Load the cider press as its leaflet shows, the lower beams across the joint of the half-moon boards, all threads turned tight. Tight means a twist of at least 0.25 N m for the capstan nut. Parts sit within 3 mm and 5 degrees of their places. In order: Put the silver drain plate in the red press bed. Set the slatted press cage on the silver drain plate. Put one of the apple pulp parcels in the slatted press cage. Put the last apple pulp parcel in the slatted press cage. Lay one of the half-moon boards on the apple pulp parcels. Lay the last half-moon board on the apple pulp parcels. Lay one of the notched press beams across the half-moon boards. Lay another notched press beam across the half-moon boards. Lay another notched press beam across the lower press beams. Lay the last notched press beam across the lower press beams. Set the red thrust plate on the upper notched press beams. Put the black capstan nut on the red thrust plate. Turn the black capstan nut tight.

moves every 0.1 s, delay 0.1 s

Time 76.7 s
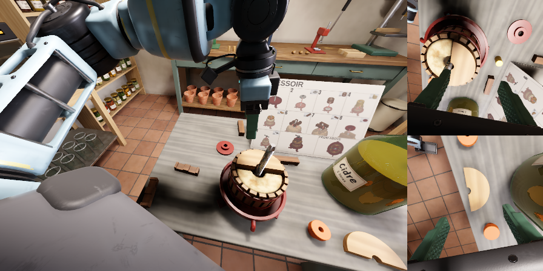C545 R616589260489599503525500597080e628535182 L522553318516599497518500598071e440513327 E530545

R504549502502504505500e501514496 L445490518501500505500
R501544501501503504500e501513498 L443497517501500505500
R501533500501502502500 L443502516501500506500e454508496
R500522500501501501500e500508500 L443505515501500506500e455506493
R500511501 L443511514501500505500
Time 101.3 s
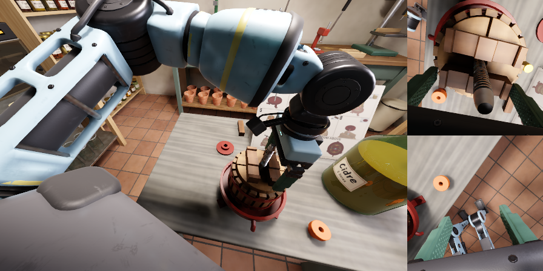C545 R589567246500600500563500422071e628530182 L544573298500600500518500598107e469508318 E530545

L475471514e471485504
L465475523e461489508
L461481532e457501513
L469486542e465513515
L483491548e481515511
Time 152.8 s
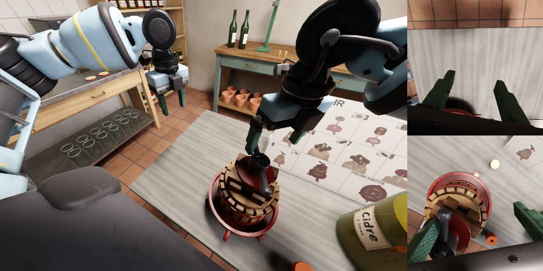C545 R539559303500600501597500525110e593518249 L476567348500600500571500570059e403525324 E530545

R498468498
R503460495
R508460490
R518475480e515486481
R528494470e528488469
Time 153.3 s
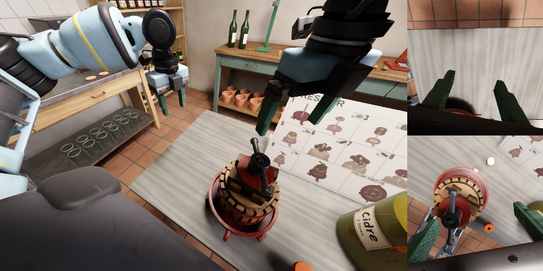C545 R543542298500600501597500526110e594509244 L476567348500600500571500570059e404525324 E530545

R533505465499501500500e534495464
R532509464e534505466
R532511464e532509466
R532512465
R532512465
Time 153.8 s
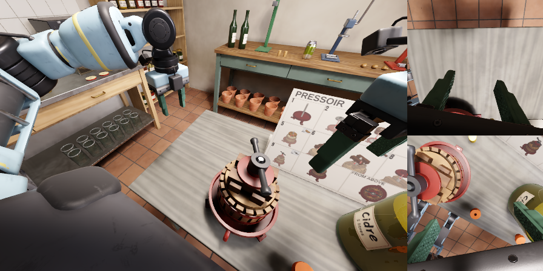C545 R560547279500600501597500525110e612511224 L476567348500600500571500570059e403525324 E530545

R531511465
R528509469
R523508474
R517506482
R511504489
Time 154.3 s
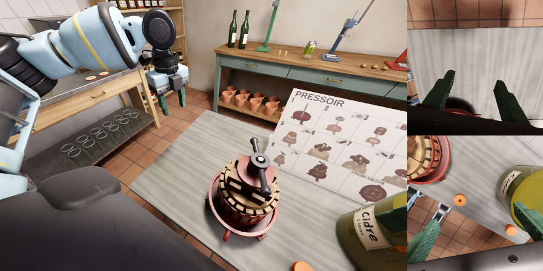C545 R574552263500600501597500525110e622518207 L476567348500600500571500570059e403525324 E530545

R505501495
hold
R500500500
hold
hold
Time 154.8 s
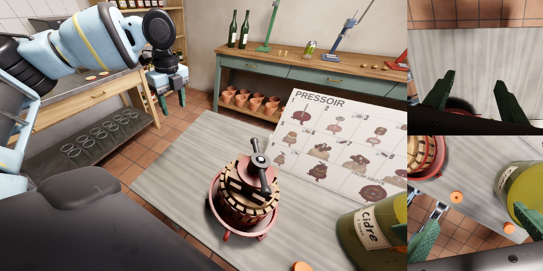C545 R575552262500600500597500525110e623519205 L476567348500600500571500570059e403525324 E530545

hold
hold
hold
hold
hold
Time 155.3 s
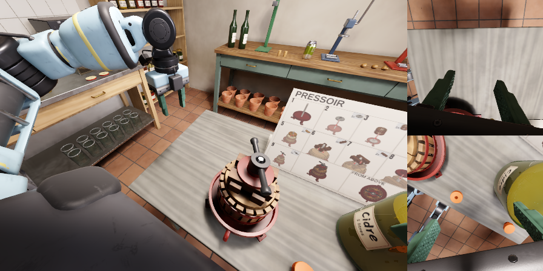C545 R575552262500600500597500525110e623519205 L476567348500600500571500570059e403525324 E530545

done
